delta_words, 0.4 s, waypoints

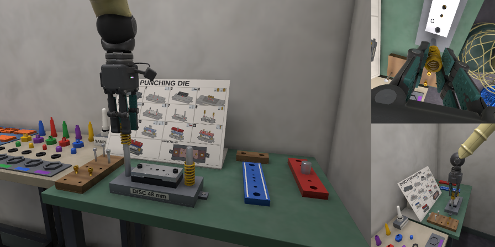R -154 144 563, 0 100 1, -29 1 -96, 23. Base. Camera 1114, 0 24 97, 100 0 0

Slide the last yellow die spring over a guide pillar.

R down 39 close 23 B500500500
